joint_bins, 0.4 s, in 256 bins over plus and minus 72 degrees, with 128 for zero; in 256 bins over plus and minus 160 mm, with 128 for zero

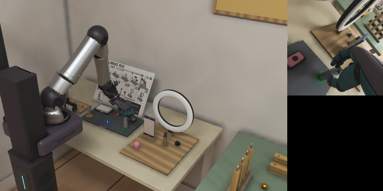R joints 15 46 20 116 91 -48 -33, 480 -86 839, 0 -1 -100, 35 -93 1, 28, tips 15 25 125, 24 68 125, 6 68 125, -10 40 65, -21 39 58. Torso joints 704. Base. Camera -679 -1016 1781, 72 50 -47, 58 -81 2

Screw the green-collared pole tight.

161 127 138 139 39 154 122 75 128 128 128 128 128 128 128 128 128 128 128 128 128 128 129 128 128 128 128
